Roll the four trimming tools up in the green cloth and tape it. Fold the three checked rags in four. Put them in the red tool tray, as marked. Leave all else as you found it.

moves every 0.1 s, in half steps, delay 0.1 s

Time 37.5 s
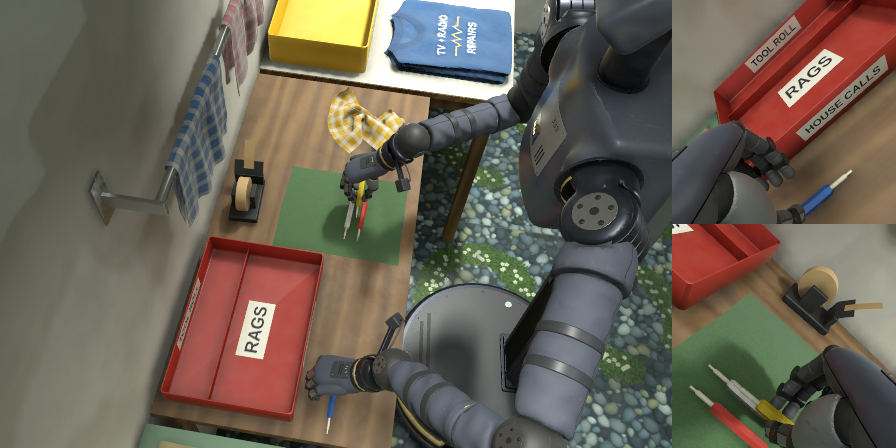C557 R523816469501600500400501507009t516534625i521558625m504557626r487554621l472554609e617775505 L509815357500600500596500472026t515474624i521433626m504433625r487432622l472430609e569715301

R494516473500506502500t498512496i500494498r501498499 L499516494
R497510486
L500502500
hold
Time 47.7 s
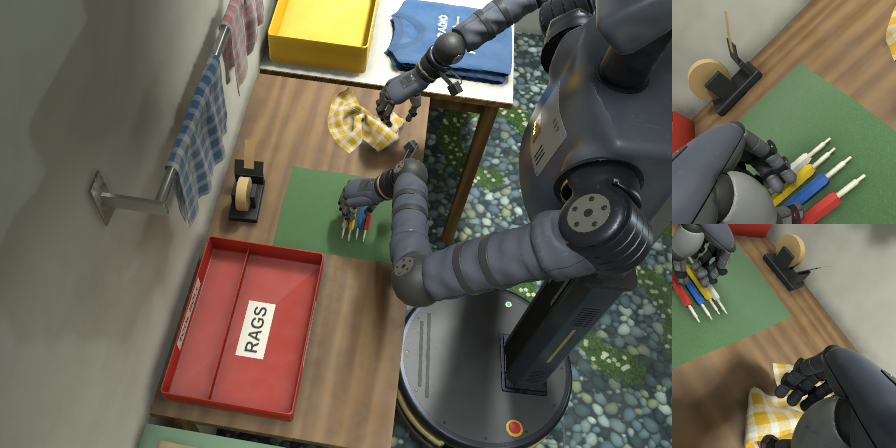C557 R549805525500600500403500474037t514521625i521572626m504573626r488574622l472576609e637720561 L525823469500600500595500470020t515472625i521437625m503437625r487440622l472438609e544752383

Ll500495500
hold
Lm501500500
hold
L500498500
hold
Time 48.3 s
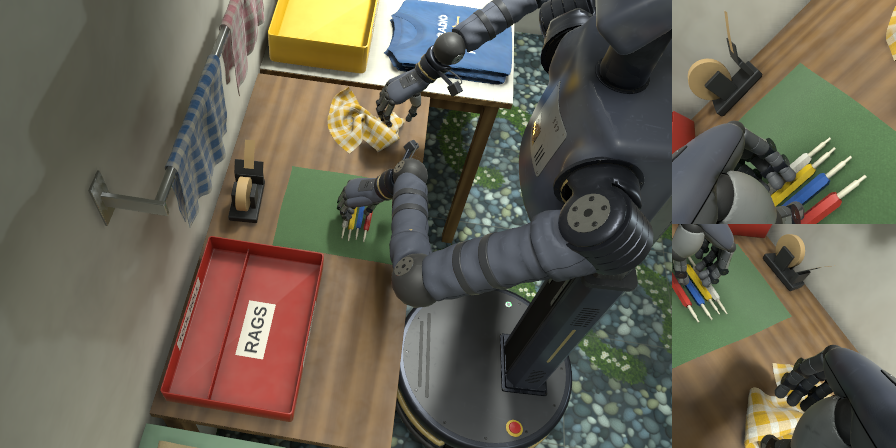C557 R549805525500600500403500474037t514521625i521572626m504573626r488574622l472576609e637720561 L525823469500600500595500470020t515471625i521436625m504436625r487435622l472434609e544752383

hold
hold
R502500498 L500492498498500500500i500499500m500499500l500499500
R501500494t501501500i500499500m500499500r500498500l500498500 L502482498t500501500i500498500m500498500r500498500l500498500
R500500490502500500500 L504468497e487486497
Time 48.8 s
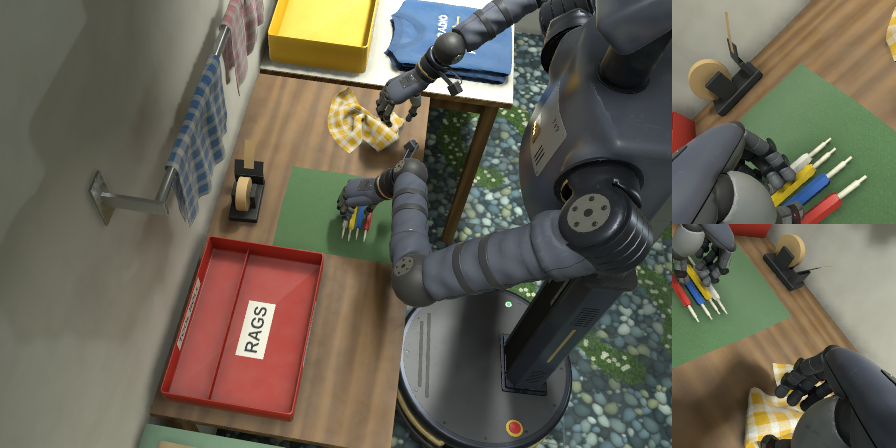C557 R549805525500600500403500474037t514521625i521572626m504573626r488574622l472576609e637720561 L525822469500600500595500470020t515471625i521436625m504436625r487435622l472433609e544752383

R500502482r500499500l500499500 L505460495t500502500i500498500m500498500r500498500l500498500e484484493
R500504471 L508470490500506502500e487488484
R502506461 L513486483500512502500t500503500i500498500m500498500r500498500l500498500
R504508448 L518496470500516500500
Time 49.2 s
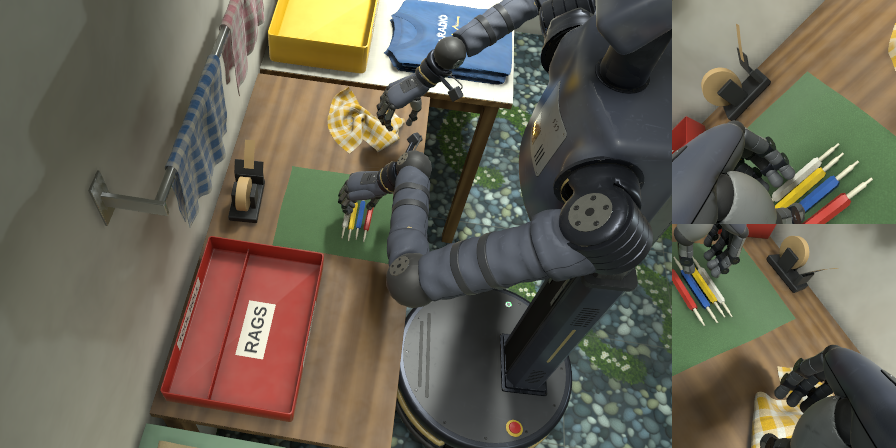C557 R549806521500600500403500474035t515522625i521572626m504572626r488572622l472574609e638724559 L526816468500600500595500469024t515472625i521434625m504433625r487433622l472431609e541750381

R504510438 L522496459500516498500t501503500i500498500m500498500r500497500l500498500
R502512430 L527498450500516500500
R501512426 L530498447500518500500t500502500i500498500m500498500r500498500l500497500
R501514426 L532500447500518498500i500498500m500498500e494488442
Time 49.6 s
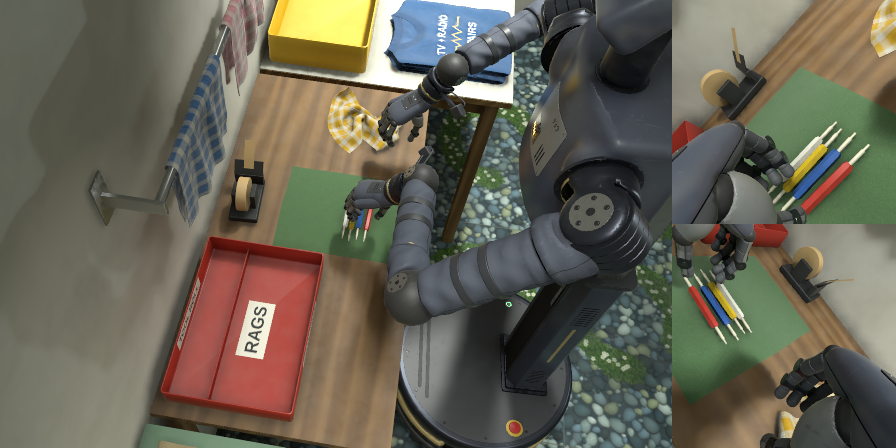C557 R550808509500600500403501474035t515522625i521572626m504572626r488572622l472574609e641737551 L530815460499600500591501458029t515476625i521431625m504431625r487430622l472429609e540749371

R500518429 L530500447500518500500t500502500i500498500m500498500r500498500l500498500e495484446
R499522435 L529500453500516500500
R498524441 L529502460500514498500i500499500m500499500
R497530454 L524512469
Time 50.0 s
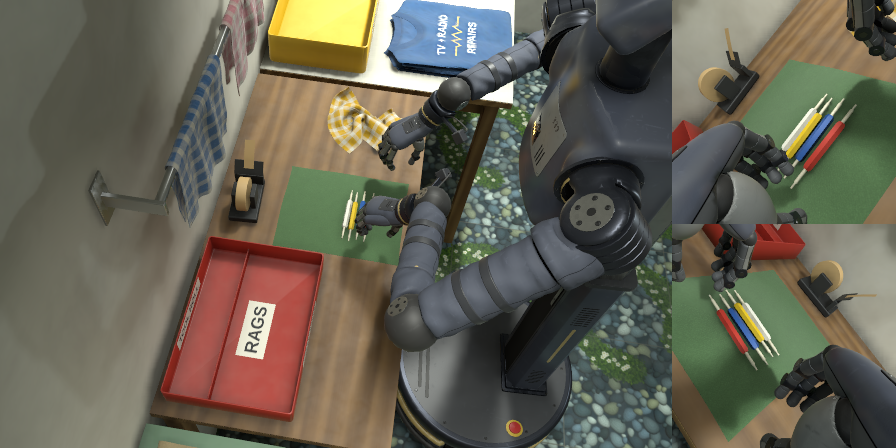C557 R550812492500600501403501474035t515522625i521572626m504572626r488572622l472574609e641753538 L538815448499600500584501445034t515478625i521429625m504429625r487428622l472427609e540746357

R497532464 L520520478500504500500
R496526478 L516522487
R498518488 L509516492
hold
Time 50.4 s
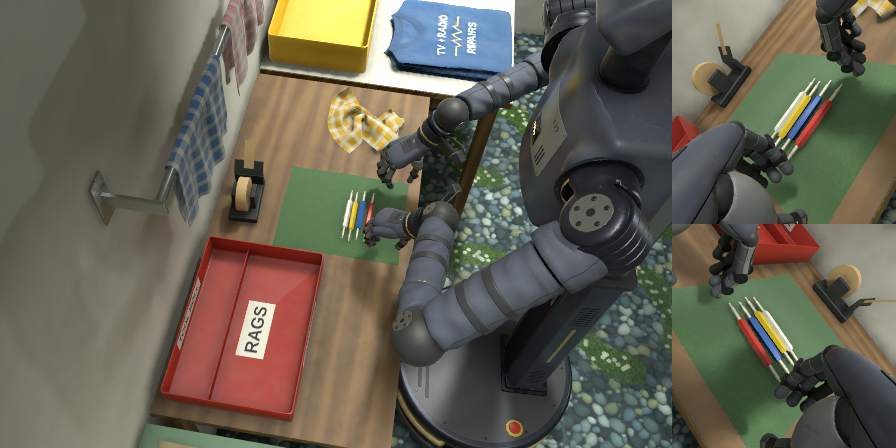C557 R549818486500600501403501474035t515522625i521572626m504572626r488572622l472574609e641757532 L541818444499600500582500443034t515478625i521429625m504429625r487428622l472427609e542747354

hold
R500500500 L500500500
hold
R500502500
R498510500 L500508500
R498518500 L500518500
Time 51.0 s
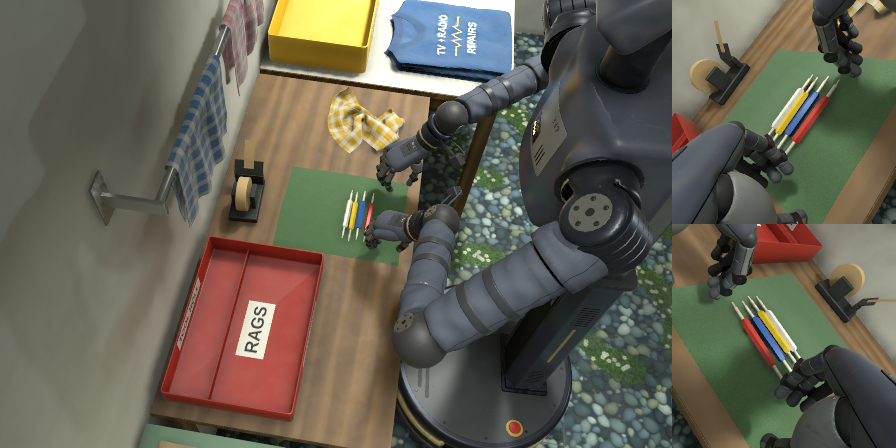C557 R549819485500600500403500474035t515522625i521572626m504572626r488572622l472574609e641758532 L542819443499600500582500443034t515478625i521429625m504429625r487428622l472427609e543748354

R496522501500498502500 L500524500
R496524503 L498524500e502504508
R498524500 L498524500
R498522500498500500500 L498520500
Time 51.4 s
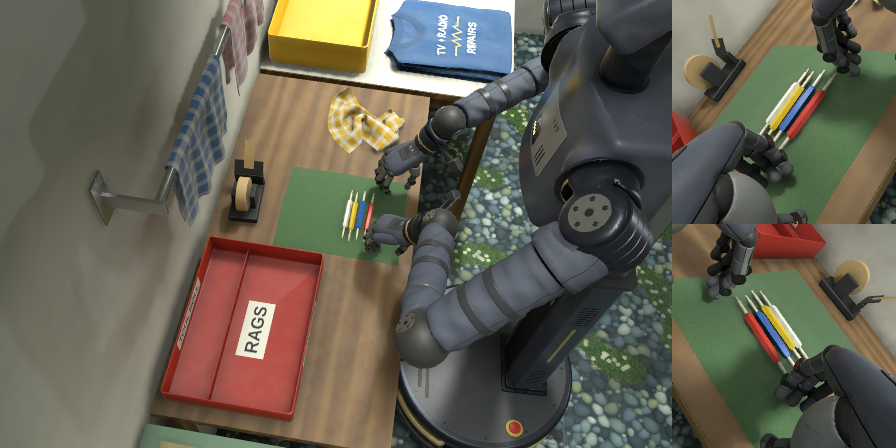C557 R548823485500600501404500473035t515522625i521572626m504572626r488572622l472574609e640759531 L541823443500600500582500443034t515478625i521429625m504429625r487428622l472427609e544749354

R498512500 L502514498500498498500
R500504500
L500500500
hold
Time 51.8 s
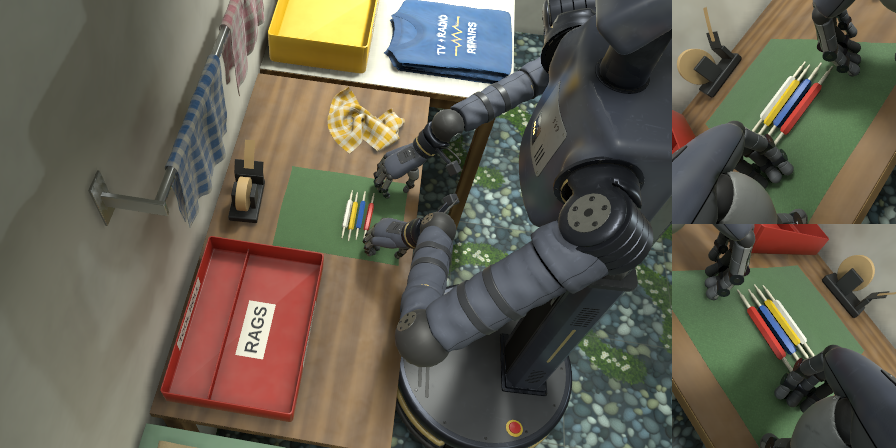C557 R548826485499600500404499473035t515522625i521572626m504572626r488572622l472574609e640759530 L541826443500600500583500444034t515478625i521429625m504429625r487428622l472427609e544750355

hold
R500502500 L500502500
R500506500 L500506500
R500508500 L500508500
R500508500t500501500 L500506500
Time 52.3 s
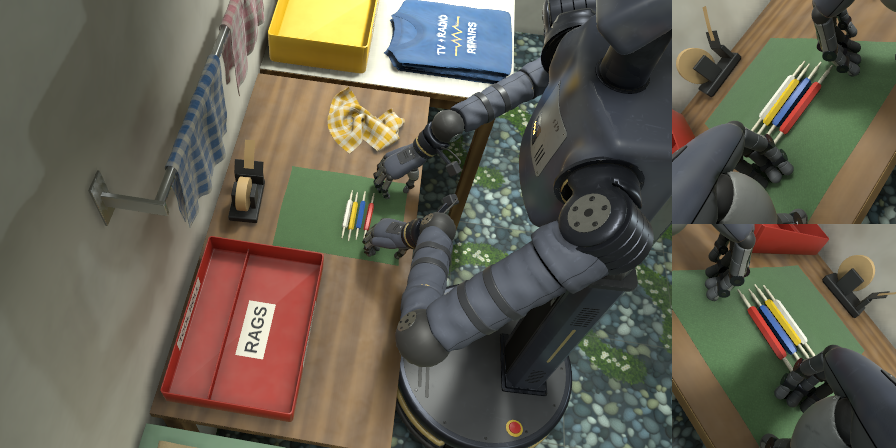C557 R548827485499600500404499473035t515521625i521571626m504572626r488572622l472574609e640759530 L541827443500600500583500444034t515478625i521429625m504429625r487428622l472427609e545750355

L500508500
Ri500499500m501499500r500497500l500497500 Lt500498500r500503500l501503500
Rt501508499i500495499m501497499r500493500l500493500 L500506500i500501500r500504500
R498508500t501515497i500492498m500496499 L498506500t501491498i500504499m500502499r500506500l500505500
R498506500t502523494i500489497m500494498 Lt502484496i500508498m500504499
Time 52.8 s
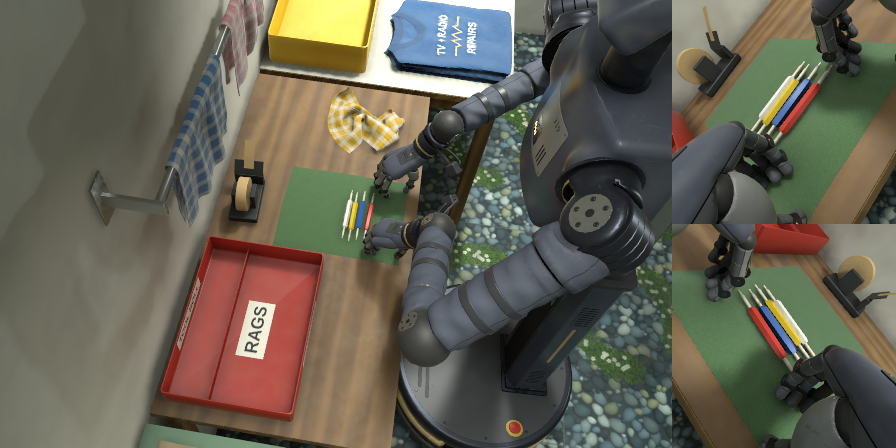C557 R548827485499600500404499473034t515521625i521570625m504570625r488569622l472571609e640759530 L541827444500600500583500444034t514478625i521429625m504429625r487430622l473429609e545750355

R496506501t502520495i500491498m500495499r500497500l500498500 L496504501t502478494i500511498m500506499
R496504501i500493499m500495500r500497500l500497500 L498504500l500502500
R498504500t500505499i500495500m500496500r500496500l500496500 L498504500t500493498r500502500l500503500
R500504500t500503499i500496499m500496500r500496500l501496500 Lt499513505i500497502m500500502r500501500l500501500
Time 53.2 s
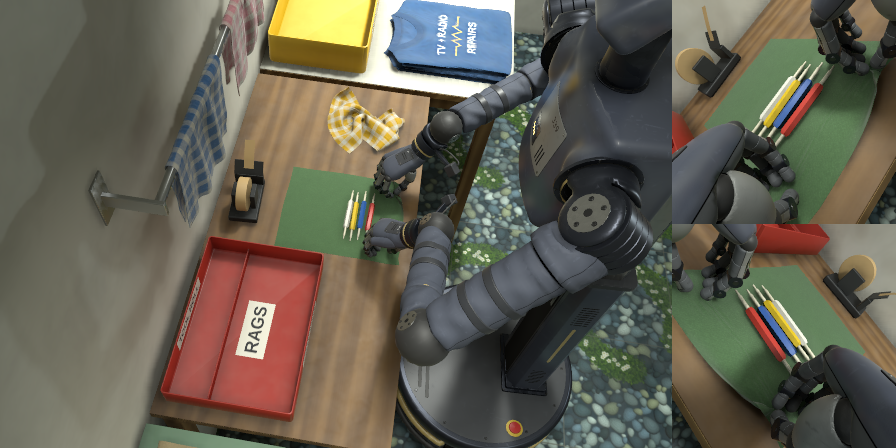C557 R547827485499600500404499473002t517544619i521558623m504564623r488564622l472566609e639760529 L541827444500600500583500444006t516458619i521439623m504434624r487434622l472432609e545750356

R500506500t500503499i500496499m500496500r500496500l501496500 L498504500t499512504m500499501r500504500l500503500
R498506500r500497500l500496500 Lt500501501i500501500m500501500l500503500
R498506502t500503499m500497500r500497500 L496506501t499504501i500498501m500501501
R498508502t501505499i499496499l500498500 L496506501t500496499i500501500m500501500r500502500l501502500
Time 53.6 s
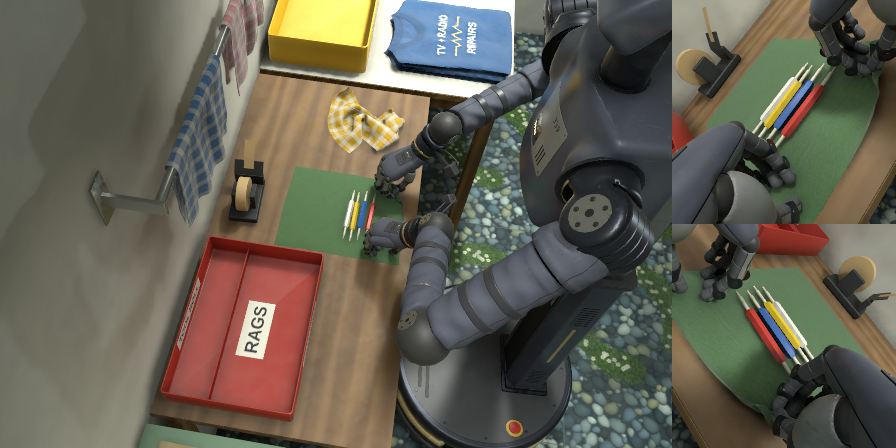C557 R546828485499600500404499473000t516545619i521555623m504559623r488559622l472560609e639760529 L540827444500600500583500444012t516464622i521440624m504436624r487438622l472436609e544750356

R498508502m500498500r500498500 L496506501t501490497i500504499m500502500
R498506502t501506498i500496499m500498500l500498500 L496506501t502483494i500507498m500503499r500502500l500502500
R496506503t501507497i500495499m500498500r500498500
R496508501m500498500 L498504500i500505499m500502500r500502500l500502500
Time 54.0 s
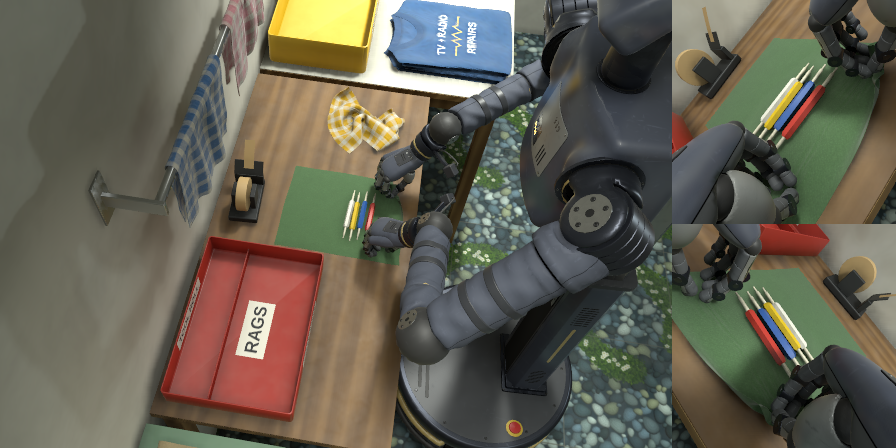C557 R546828485499600499404499473000t516545620i521554623m504557623r488557622l472559609e638761529 L540828445500600500583500444000t516456620i521444623m504439624r487440622l473438609e544750356

R496508501t501508497m500498500l500499500 L498504500t499511505i500497502m500499502r500503500l500503500
Ri500496499r500499500l500499500 L496504501t499509505i500498502m500501502
R496506501i500495499r500499500 Lt499506504i500499502m500502502r500506500l500506500
Rt502509497m500498500l500499500 L496506501t499500501i500501501m500503501r500506500l500506500
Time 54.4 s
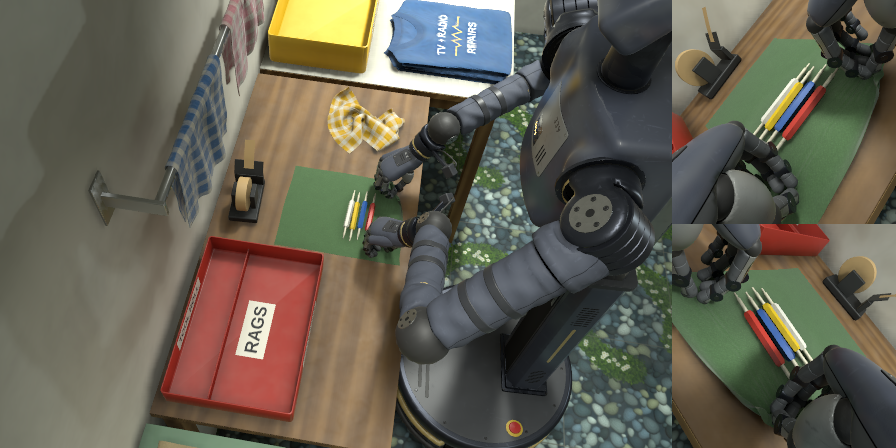C557 R546828484499600500404499473000t515545620i521553623m504555623r488555622l472557609e638761529 L539827445500600500583500444002t516460623i521444624m504441624r487443622l472441609e544750356

R496508501r500499500l500499500 L496506501t499498501i500502501m500504501r500506499l500506500
Rt502510496i499495498m500498500r500498500l500498500 Lt500497501i500503501m500504501r501506499l501506500
Ri499494498m500498500 Lt500496500i500504500m500505500
R498506502t502511496 Lt500494500i500505500m500505500
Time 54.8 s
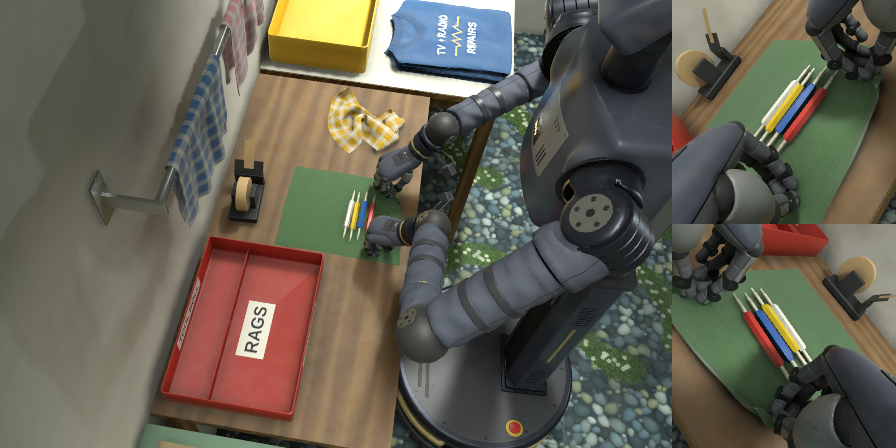C557 R545827484499600500404499473000t515545621i521553623m504554623r488554622l472556609e637761529 L539827445500600500583500444000t515460625i521447626m504445626r487450621l472448610e544750357

Lt500493500i500506499m500506500r500501500
Rm500498499r500499500l501499500 L496506499m500505500
R498508502i499493497 Lt501488496i500508497m500504498
Rt502511495 Lt502479492i499511495m500505497
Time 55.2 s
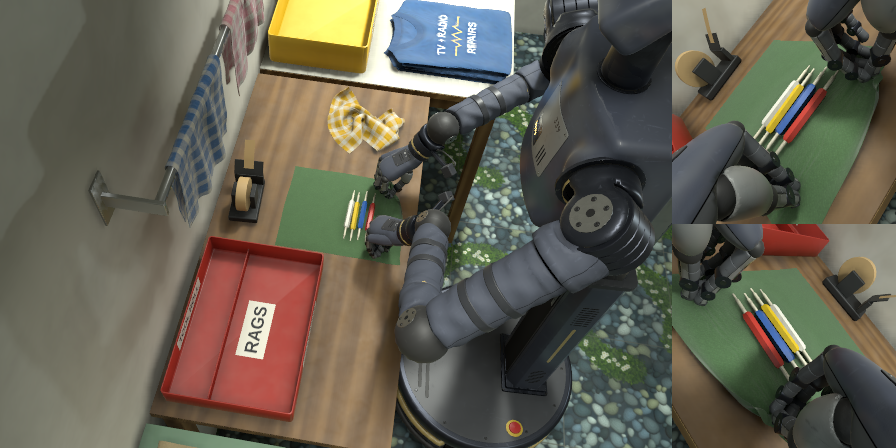C557 R545827484499600499404499473000t515545621i521553624m504554623r488552622l472554609e637761529 L539827445500600500583500444000t515459626i521450626m504452626r488453621l473451610e544750357

Rl500499500 Lt503471488i498514494m500507496
hold
Lm501506497
hold
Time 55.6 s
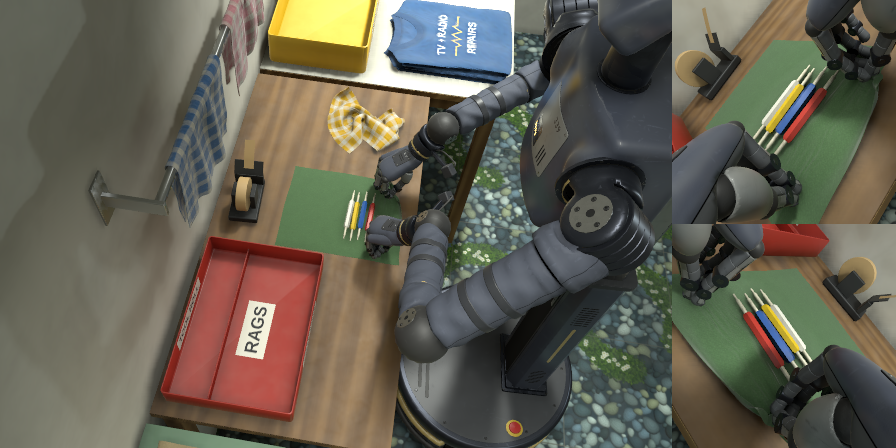C557 R545827484499600499404499473000t515545621i520553623m504553623r488552622l473553609e637761529 L539827445500600500583500444000t514457625i522452625m503453625r488453621l473451610e544750357

hold
hold
hold
Lt503473489
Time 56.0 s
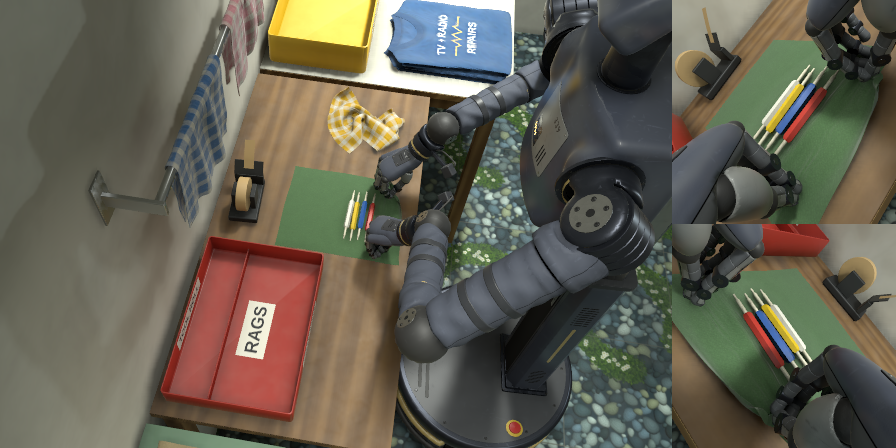C557 R545827484499600499404499473000t515545621i520553623m504553623r488552622l473553609e637761529 L539827445500600500583500444000t514457625i522452625m504453625r488453621l473451610e544750357

hold
hold
hold
hold
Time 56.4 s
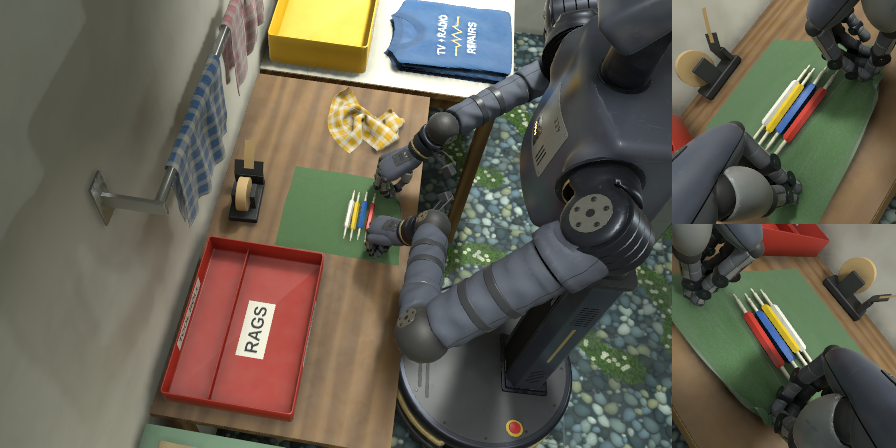C557 R545827484499600499404499473000t515545621i520553623m504553623r488552622l473553609e637761529 L539827445500600500583500444000t514457625i523452625m504453625r488453621l473451610e544750357

hold
hold
hold
hold
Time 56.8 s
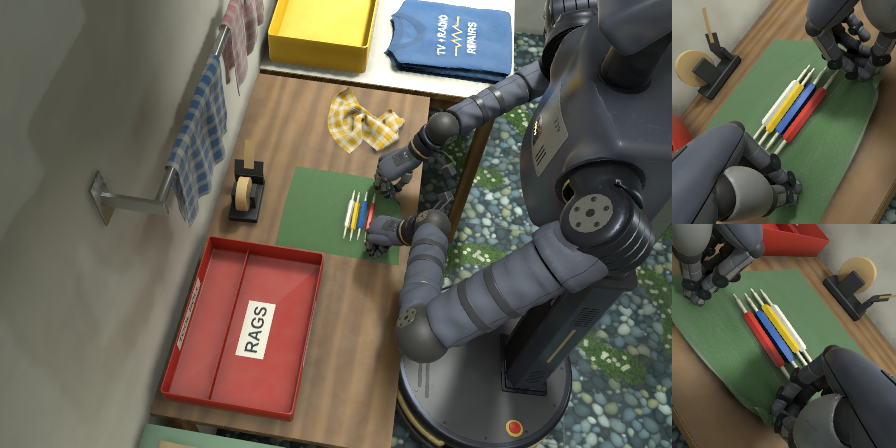C557 R545827484499600499404499473000t515545621i520553623m504553623r488552622l473553609e637761529 L539827445500600500583500444000t514457625i523452625m504453625r488453621l473451610e544750357

L496500501t503478492i497510496m500505498
L496500499500500502500t503476490i497511495m500505497
L496494499501502504500t502483493i498507497m500502498r500498500l499498500
Ri500493498 L498490498503502504500t502492497i500504498m500499499r500497500l499496500
L498490500503502504500t501509499i500493500m500491501r500490500l500491500
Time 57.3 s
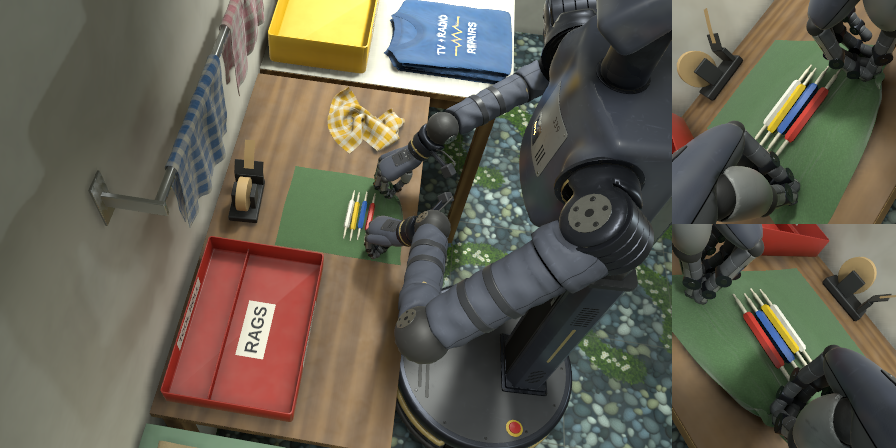C557 R545827484499600499404499473000t515545621i520553623m504553623r488552622l473553609e637761529 L538827445499600500582501443000t514456625i521449626m504452625r488453621l473451610e544750356

L500496498503500504500t501504499i500497500m500495500r500495500l500495500
Ri499493497 L505500495t501511500i500491500m500488501r500489500l500492500
L509500492t500504501i500498500m500497500r500497500l500496500
L509500494t500510500i500490500m500490500r500491500l499490500
